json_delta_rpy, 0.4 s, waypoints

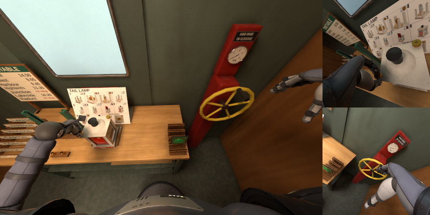R 330 -400 532, 0 0 -100, 100 0 0, 96, tips 15 -12 123, 21 106 124, 4 106 125, -13 107 122, -28 104 102. L 432 445 216, 0 0 -100, -83 -56 0, 18, tips 15 -31 124, 24 -65 125, 6 -64 125, -10 -42 56, -22 -41 51. Base. Camera 128 -3 770, 65 -3 -76, -5 -100 0

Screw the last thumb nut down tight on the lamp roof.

{"right": {"position": {"x": 0.2, "y": 0.1, "z": -0.2}, "thumb": {"thumb_x": -0.1, "thumb_y": 0.1, "thumb_z": 0.0}, "index": {"index_x": 0.0, "index_y": -0.1, "index_z": 0.0}}, "left": {"position": {"x": 1.9, "y": -2.1, "z": 0.0}, "rotation": {"roll": 0.0, "pitch": 0.3, "yaw": 0.1}, "grip": 0.04, "thumb": {"thumb_x": 1.5, "thumb_y": -13.6, "thumb_z": -4.1}, "index": {"index_x": -1.1, "index_y": 7.1, "index_z": -2.0}, "middle": {"middle_x": -0.2, "middle_y": 5.1, "middle_z": -1.8}, "ring": {"ring_x": -0.2, "ring_y": -0.2, "ring_z": -0.1}, "little": {"little_x": 0.4, "little_y": 0.0, "little_z": -0.2}}, "base": {"forward": 0.0, "left": 0.0, "turn_left": 0.1}}
